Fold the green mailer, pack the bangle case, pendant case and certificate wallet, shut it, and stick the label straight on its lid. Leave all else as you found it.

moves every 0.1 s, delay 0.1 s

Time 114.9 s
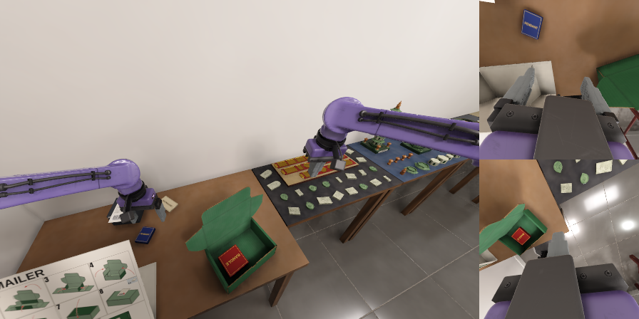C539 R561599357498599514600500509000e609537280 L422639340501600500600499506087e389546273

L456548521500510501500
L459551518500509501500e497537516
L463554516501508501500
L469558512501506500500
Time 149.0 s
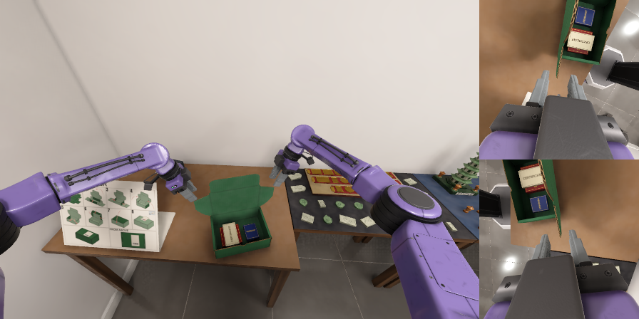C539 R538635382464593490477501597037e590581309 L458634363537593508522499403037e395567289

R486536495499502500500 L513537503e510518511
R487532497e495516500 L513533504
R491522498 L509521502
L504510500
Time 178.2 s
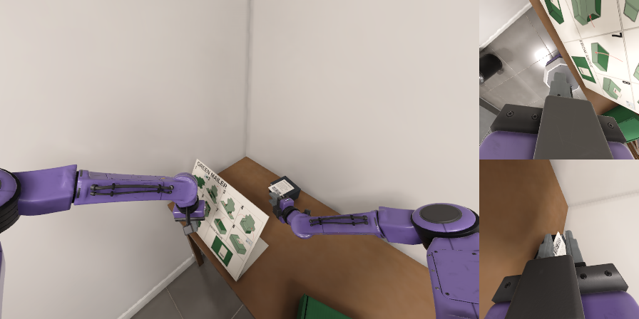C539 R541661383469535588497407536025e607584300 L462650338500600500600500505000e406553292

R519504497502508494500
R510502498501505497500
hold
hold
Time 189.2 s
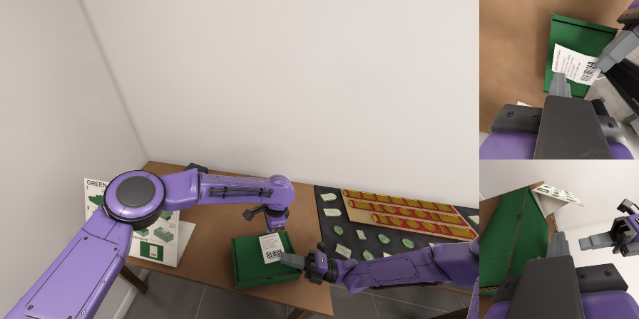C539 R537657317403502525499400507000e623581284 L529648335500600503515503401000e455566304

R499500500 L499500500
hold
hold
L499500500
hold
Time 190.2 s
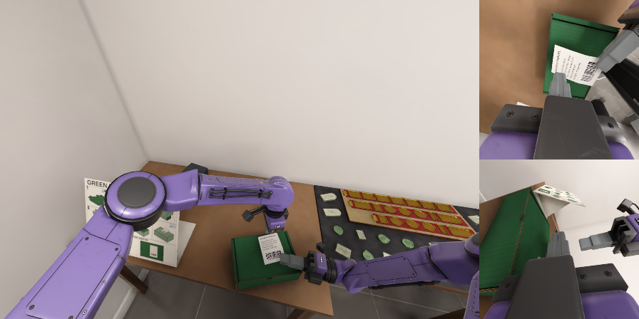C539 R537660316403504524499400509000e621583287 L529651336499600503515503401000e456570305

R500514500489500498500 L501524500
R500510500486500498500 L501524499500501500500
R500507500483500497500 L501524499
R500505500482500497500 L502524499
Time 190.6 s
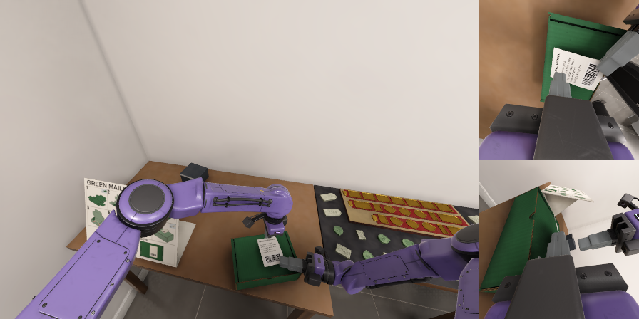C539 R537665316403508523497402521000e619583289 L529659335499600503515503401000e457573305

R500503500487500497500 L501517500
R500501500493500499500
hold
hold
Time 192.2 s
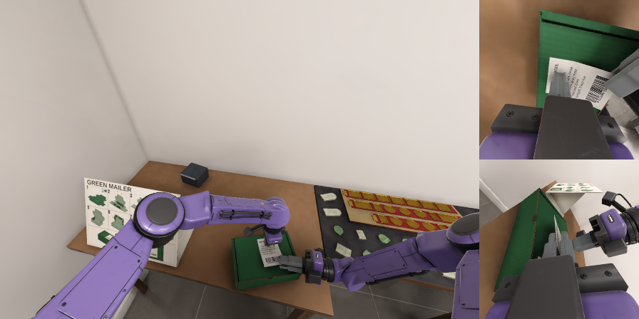C539 R538666317403515522494407537008e617579291 L530673335500600503514503401000e461582304

R501498499
R507498497
R514498495
R518498493
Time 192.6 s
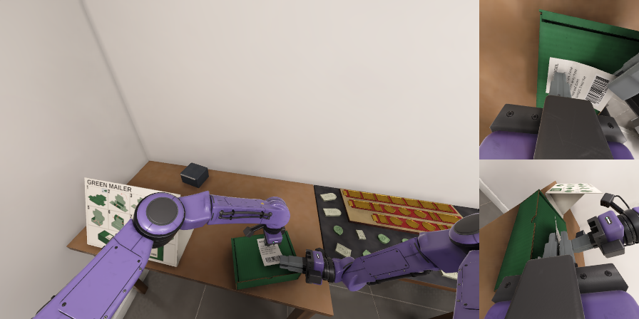C539 R539665316403515521494407537008e619578290 L530673336500600503514503401000e461582304

R522496492e512495485 L500502498
R533491488e512486484 L501492488
R543485485e512478482 L503484475
R535486487e507480488 L504489464
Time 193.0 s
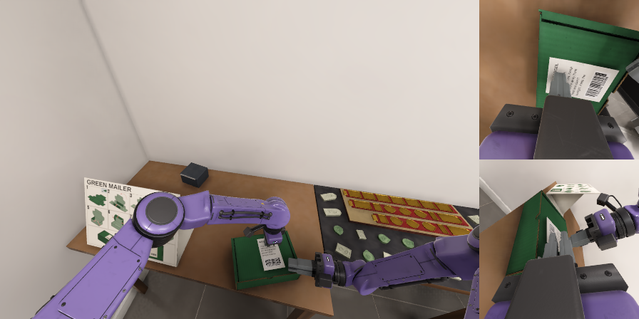C539 R548663312403515521494407537008e623573284 L530672333499600503514503401000e460579304

R519492492 L504503460
L503514470
R500500500 L502516486
L500511497
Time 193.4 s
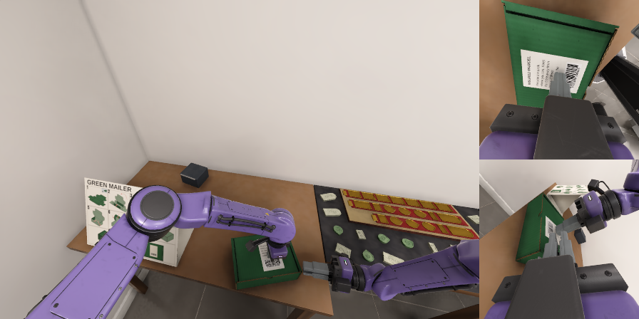C539 R555660310403515521494407537008e623571283 L532671323499600503514503401000e460577305

hold
hold
hold
hold
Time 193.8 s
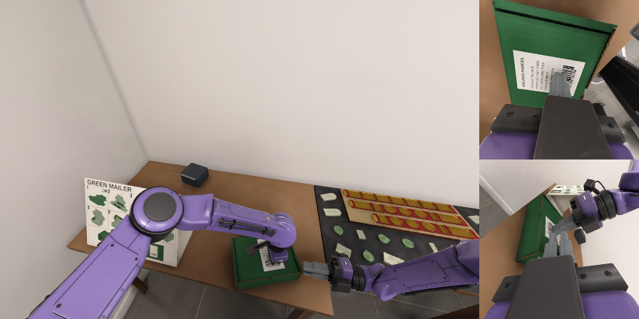C539 R555660310403515521494407537008e624571283 L532673322500600503514503401000e461577305

hold
hold
R501500502
hold
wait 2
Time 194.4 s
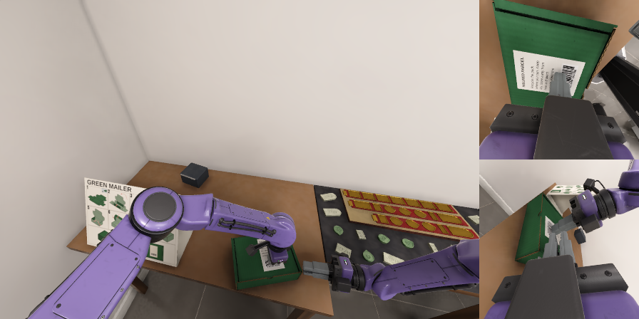C539 R555660310403515521494407537008e624571283 L532673322500600503514503401000e461577304

hold
R511486497500500500516e496483502 L499487500500500500512e495494501
R521471494500500500532e495467498 L498469499500500500525e490482501
R529459491 L491454497e481469502
R527459490 L482452492500500500513e475464501
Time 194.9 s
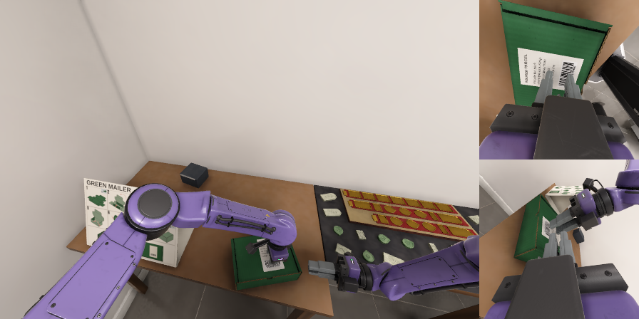C539 R559655308403515521494407537008e622566283 L531667321500600503514503401025e459575304

R519470492 L473456488e469464500
L469460486499500500512e465466498
L466463486e463468496
R500500500 L467466486e464472494
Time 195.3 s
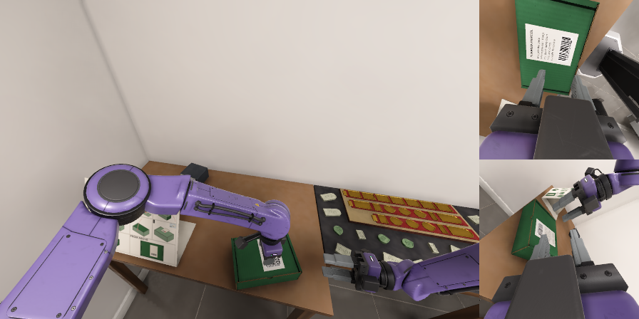C539 R566645307403515521494407537040e621554280 L521650317500600503514503401050e446560304

L476476490
hold
hold
L500500500
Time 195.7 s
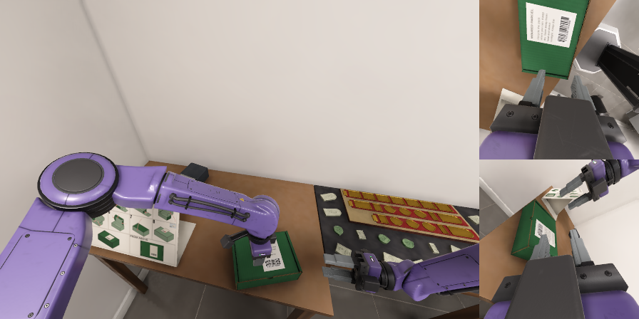C539 R566645307403515521494407537040e621554280 L516644314500600503514503401050e440555303

hold
hold
hold
R499499499
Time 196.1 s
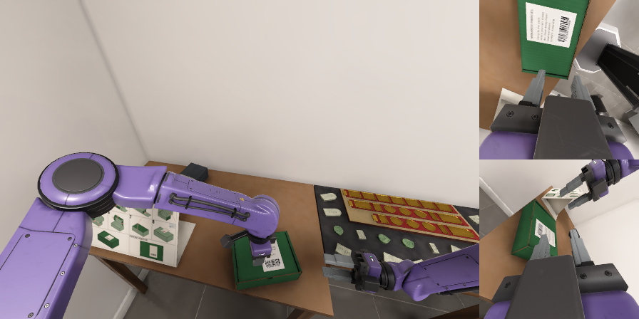C539 R566645306403515521494407537040e621554280 L515644314500600503514503401050e439555303

R499500498
R499500499
hold
hold
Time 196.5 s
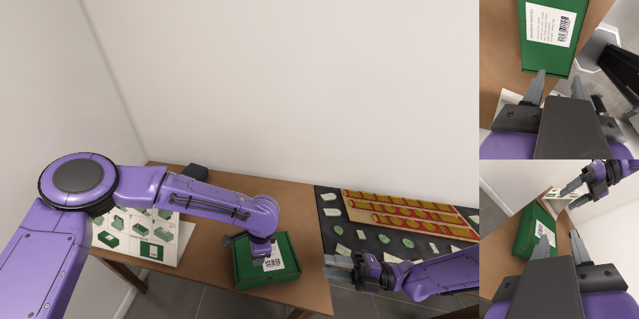C539 R565645306403515521494407537040e621554280 L515644314500600503514503401050e439555303

hold
hold
hold
hold
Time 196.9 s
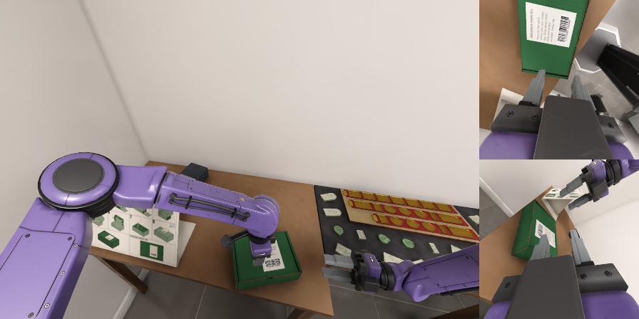C539 R565645306403515521494407537040e621554280 L515644314500600503514503401050e439555303

hold
hold
hold
hold
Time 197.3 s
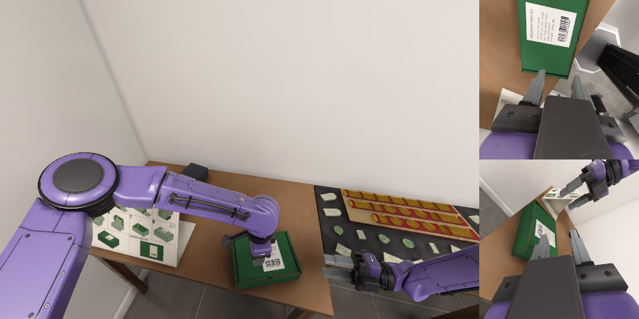C539 R565645306403515521494407537040e621554280 L515644314500600503514503401050e439555303

done
